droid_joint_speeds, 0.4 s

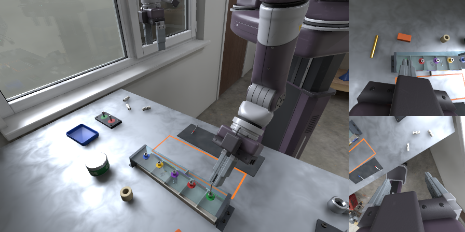R joints -6 23 27 92 0 38 -11, 462 -144 292, 1 0 -100, 29 -96 0, 94. L joints 25 40 59 88 1 -47 0, 419 360 99, 57 28 -77, 44 -90 0, 2. Torso joints 861. Camera 568 603 484, -18 -79 -58, -97 25 -4

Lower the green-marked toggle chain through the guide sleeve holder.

[0.00, 0.00, 0.00, 0.00, 0.00, 0.00, 0.00, 0.00, 0.00, 0.25, 0.00, -0.21, 0.00, -0.04, 0.00, 0.94, 0.000]
